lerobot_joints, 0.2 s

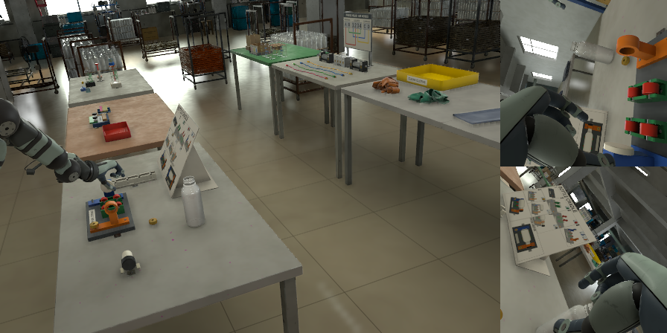R joints 159 24 14 134 6 35 -30, 518 -162 230, 47 5 -88, 85 27 46, 28, tips 12 11 104, 13 67 105, 6 36 62, -8 34 55. L joints 126 59 50 121 19 7 -100, 525 157 172, 47 -5 -88, -43 86 -28, 30, tips 13 -10 105, 13 -68 105, 5 -36 62, -8 -34 55. Torso joints 667. Base. Camera -56 -1404 794, 63 67 -40, 70 -71 -10
{"right_j1.pos": 158.8, "right_j2.pos": 24.4, "right_j3.pos": 13.6, "right_j4.pos": 133.8, "right_j5.pos": 5.7, "right_j6.pos": 34.8, "right_j7.pos": -30.0, "right_grip.pos": 34, "right_thumb_x.pos": 12.2, "right_thumb_y.pos": 11.2, "right_thumb_z.pos": 104.4, "right_index_x.pos": 12.9, "right_index_y.pos": 66.9, "right_index_z.pos": 105.4, "right_middle_x.pos": 5.6, "right_middle_y.pos": 36.2, "right_middle_z.pos": 62.1, "right_ring_x.pos": -8.2, "right_ring_y.pos": 33.8, "right_ring_z.pos": 55.2, "left_j1.pos": 126.0, "left_j2.pos": 59.5, "left_j3.pos": 49.8, "left_j4.pos": 120.8, "left_j5.pos": 19.0, "left_j6.pos": 6.6, "left_j7.pos": -99.8, "left_grip.pos": 37, "left_thumb_x.pos": 12.6, "left_thumb_y.pos": -9.7, "left_thumb_z.pos": 104.7, "left_index_x.pos": 12.6, "left_index_y.pos": -68.4, "left_index_z.pos": 105.3, "left_middle_x.pos": 5.5, "left_middle_y.pos": -36.3, "left_middle_z.pos": 61.9, "left_ring_x.pos": -8.3, "left_ring_y.pos": -33.6, "left_ring_z.pos": 55.3, "t1.pos": 666.9, "forward.pos": 0.0, "left.pos": 0.0, "turn_left.pos": 0.0}

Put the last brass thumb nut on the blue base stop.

{"right_j1.pos": 158.9, "right_j2.pos": 24.4, "right_j3.pos": 13.6, "right_j4.pos": 133.9, "right_j5.pos": 5.8, "right_j6.pos": 34.9, "right_j7.pos": -29.9, "right_grip.pos": 34, "right_thumb_x.pos": 12.0, "right_thumb_y.pos": 10.2, "right_thumb_z.pos": 104.7, "right_index_x.pos": 12.8, "right_index_y.pos": 67.2, "right_index_z.pos": 105.4, "right_middle_x.pos": 5.6, "right_middle_y.pos": 36.2, "right_middle_z.pos": 61.9, "right_ring_x.pos": -8.1, "right_ring_y.pos": 33.8, "right_ring_z.pos": 55.2, "left_j1.pos": 126.0, "left_j2.pos": 59.5, "left_j3.pos": 49.7, "left_j4.pos": 120.9, "left_j5.pos": 19.0, "left_j6.pos": 6.6, "left_j7.pos": -99.8, "left_grip.pos": 38, "left_thumb_x.pos": 12.7, "left_thumb_y.pos": -9.6, "left_thumb_z.pos": 104.7, "left_index_x.pos": 12.6, "left_index_y.pos": -68.5, "left_index_z.pos": 105.3, "left_middle_x.pos": 5.5, "left_middle_y.pos": -36.8, "left_middle_z.pos": 61.4, "left_ring_x.pos": -8.3, "left_ring_y.pos": -33.6, "left_ring_z.pos": 55.4, "t1.pos": 666.9, "forward.pos": -5.0, "left.pos": -13.6, "turn_left.pos": -6.7}
